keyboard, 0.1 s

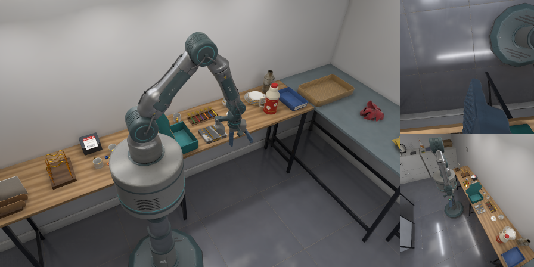R 162 1155 1168, 0 100 0, -100 0 -7, 90. Base. Camera 2283, -1 68 73, 100 1 0

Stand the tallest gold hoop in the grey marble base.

> a13 r2 w3 k1 q1 x40
